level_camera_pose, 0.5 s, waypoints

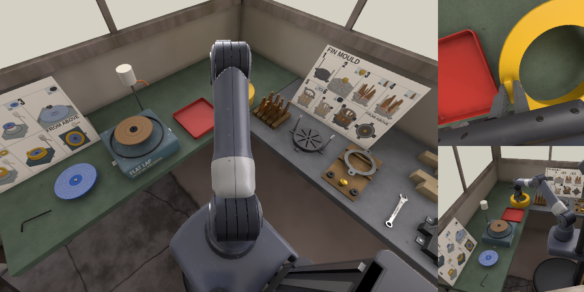R 18 623 741, 0 100 1, 75 0 66, 11. Base. Camera 714, 0 82 57, 100 0 0
R504656435500600501575500566011 B500500500

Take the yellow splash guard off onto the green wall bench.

R505659435500600501575500567042
